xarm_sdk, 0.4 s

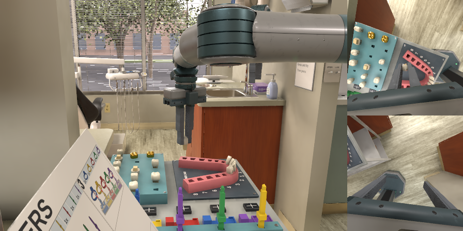R 476 -213 228, 0 0 -100, 0 -100 0, 128. L 599 249 77, 1 0 -100, -53 -85 -1, 18. Base. Camera 246 1055 374, 42 -87 -24, -90 -44 0
right.set_servo_cartesian([476.3, -213.1, 227.9, -180.0, 0.1, 0.0])
right.set_gripper_position(850)
left.set_servo_cartesian([598.8, 249.0, 77.0, -179.6, -0.6, -31.8])
left.set_gripper_position(120)
base.move(0.0, 0.0, 0.0)

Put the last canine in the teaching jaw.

right.set_servo_cartesian([476.3, -213.0, 227.9, -180.0, 0.1, 0.0])
left.set_servo_cartesian([503.0, 207.0, 72.1, -180.0, 0.2, -15.0])
left.set_gripper_position(110)
